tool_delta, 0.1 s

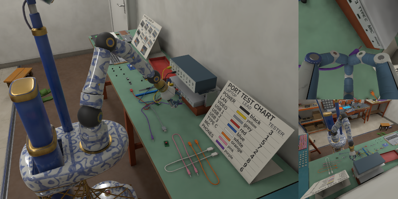R 143 854 1170, 55 82 14, 61 -28 -74, 0, tips 0 -8 133, 6 3 131, -8 6 133. Base. Camera 1722, -2 57 82, 100 3 0

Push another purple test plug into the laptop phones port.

R497524467504506489502t500513490i486492487m517489484 B500500500
